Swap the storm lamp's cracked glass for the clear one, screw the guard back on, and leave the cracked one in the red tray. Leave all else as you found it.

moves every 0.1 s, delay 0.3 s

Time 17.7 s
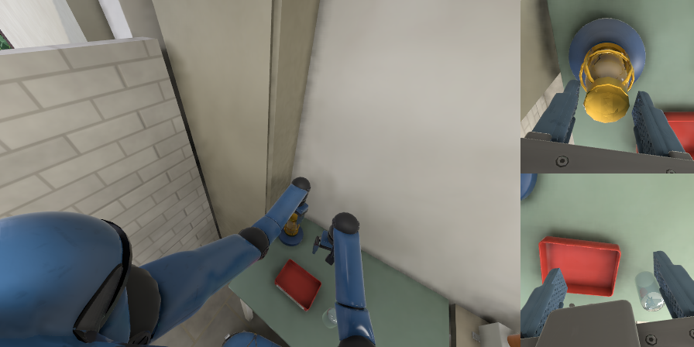C542 R567684333500600500594500465094e559650258 L540691382500600500560500420057e493628318

L500500499500552500500
L500500500500552500500
L500499500500552500500
L499499500500552500500
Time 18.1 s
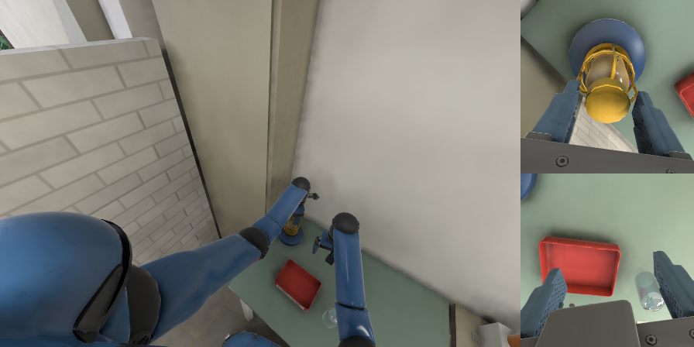C542 R567684333500600500594500465094e559650258 L541691382500600500496500400057e493628317

L499500499500552500500
L500500500500552500500
L500499500500553500500
L500499500500552500500
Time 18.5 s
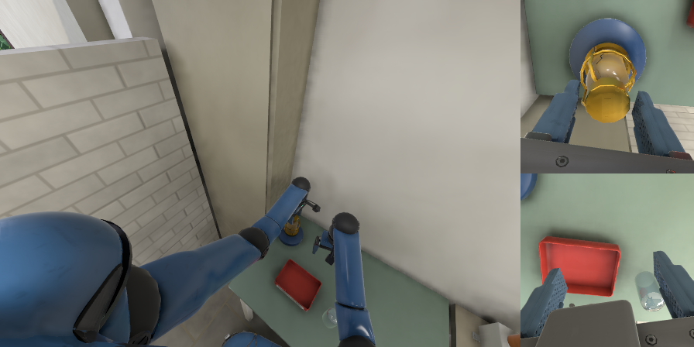C542 R567684333500600500594500465094e559650258 L540691382500600500420500440057e493628317

L500500499500552500500
L500500500500552500500
L500500500500552500500
L500499500500552500500
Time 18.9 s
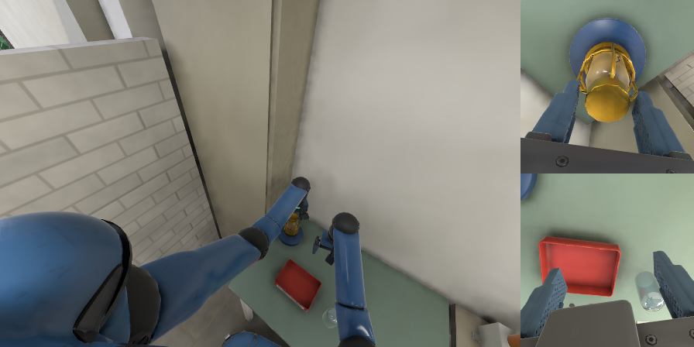C542 R567684333500600500594500465094e559650258 L540691382500600500400500506057e493628318

L500499500500552501500
L500500500500552500500
L500500499500551500500
L499500499500544500500
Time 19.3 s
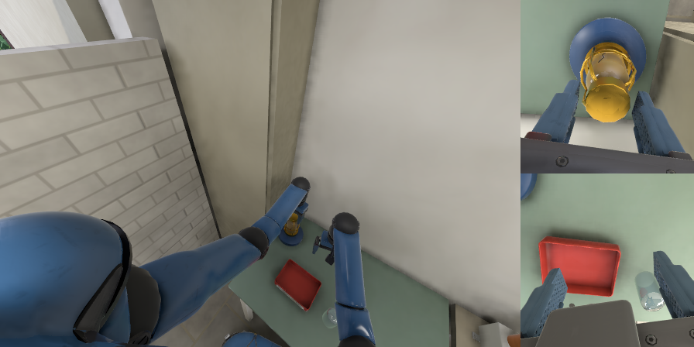C542 R567684333500600500594500465094e559650258 L540691382500600500442500581057e494627318

L500500500500534500460
L500500500500520500460
L500499500501508500460
L500499499501501500500
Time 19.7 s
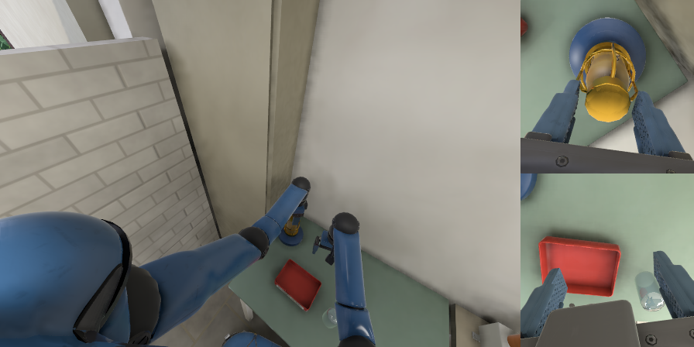C542 R567684333500600500594500465094e559650258 L540691382500600500509500600057e494627318

L500500500500496500460
L500500500500485500490
L500500500500472500490
L500500500500460500490
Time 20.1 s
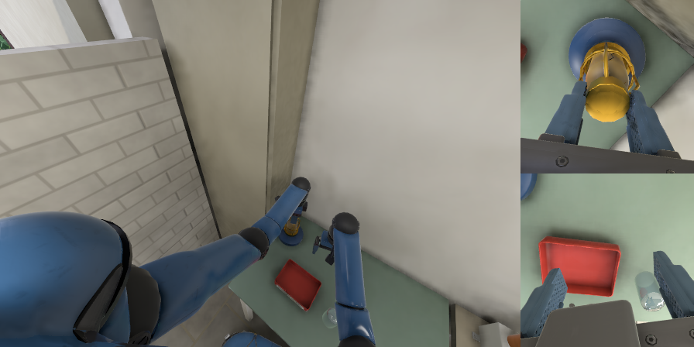C542 R567684333500600500594500465094e559650258 L540691382500600500521500598043e493628317

L500500499500452500500
L500500499500448500500
L500500499500447500500
L500500499500448500500
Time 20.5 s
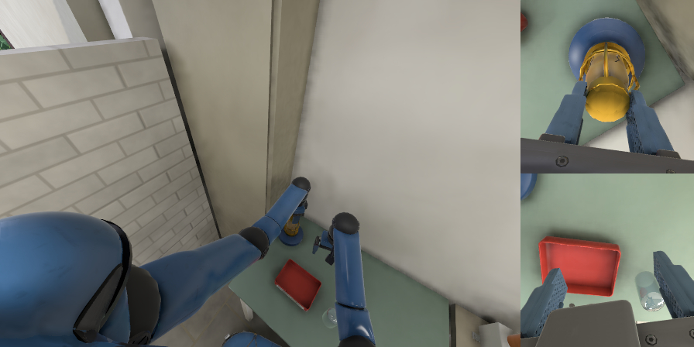C542 R567684333500600500594500465094e559650258 L540691382500600500482500598043e494627318

L500500499500448500500
L500500499500447500500
L500500499500447500500
L500500499500447500500
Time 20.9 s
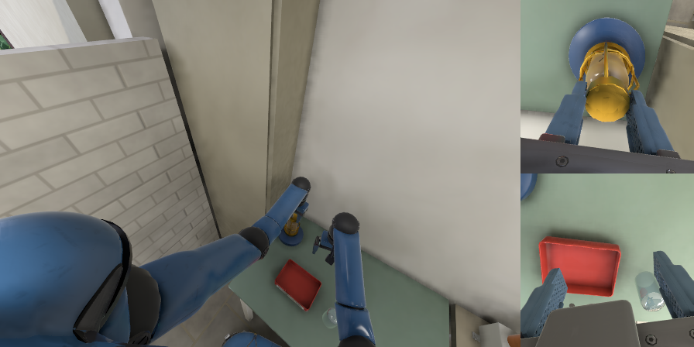C542 R567684333500600500594500465094e559650258 L540691382500600500417500556043e494627318

L500500499500448500500
L500500499500448500500
L500500499500447500500
L501500499500447500500
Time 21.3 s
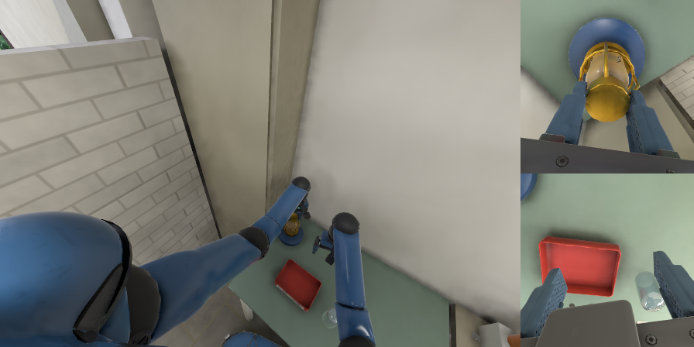C542 R567684333500600500594500465094e559650258 L540691382500600500405500470043e494627318

L501500499500448500500
L501500499500448500500
L501500499500447500500
L501500499500447500500
